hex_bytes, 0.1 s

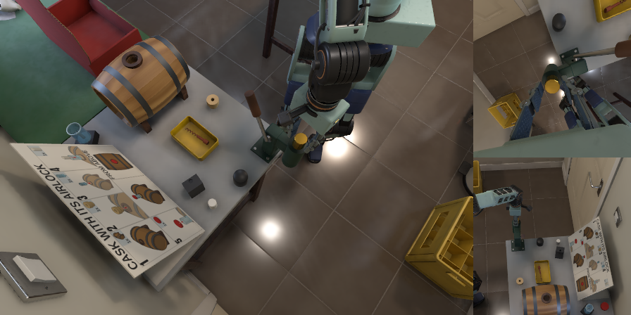R 168 621 302, 0 100 1, -67 0 74, 46. Camera 1610, 0 93 37, 100 0 0

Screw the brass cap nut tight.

8008008007F9800573AA3
